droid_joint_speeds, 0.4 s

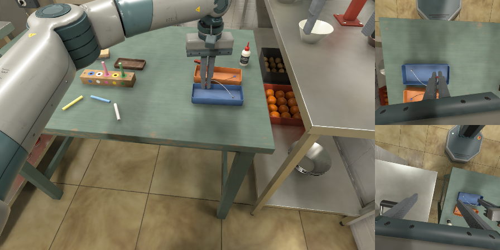R joints 124 42 -109 82 -67 98 -142, 646 -326 287, 0 0 -100, 0 100 0, 128. L joints 91 7 -89 69 -90 92 -110, 690 -26 71, 0 0 -100, -13 99 0, 6. Torso joints 648. Camera 134 3 519, 64 4 -77, 6 -100 0

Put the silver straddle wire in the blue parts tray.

[0.00, 0.00, 0.00, 0.00, 0.00, 0.00, 0.00, 0.00, -0.10, 0.00, -0.05, -0.01, -0.07, -0.10, 0.00, 0.95, 0.000]
